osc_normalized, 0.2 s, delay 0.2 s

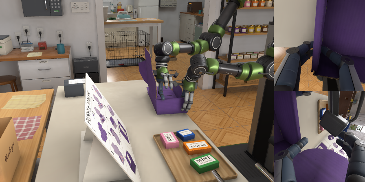R 654 135 123, 13 85 -52, -10 53 84, 69, tips 0 -37 145, 12 50 147, -12 50 147. L 549 124 31, 19 10 -98, -10 -99 -12, 5, tips 0 11 143, 12 -12 147, -12 -12 147. Base. Camera 1018 1158 545, -20 -91 -36, -98 22 -1

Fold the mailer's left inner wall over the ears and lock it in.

[-0.008, -0.025, 0.011, 0.147, -0.009, 0.002, -0.84, 0.000, 0.000, 0.000, 0.000, 0.000, 0.000, 0.000, 0.000, 0.000, 0.000, 0.000, 0.000, 0.000, 0.000, 0.000, 1.00, 0.000, 0.000, 0.000, 0.000, 0.000, 0.000, 0.000, 0.000, 0.000, 0.000, 0.000, 0.000]
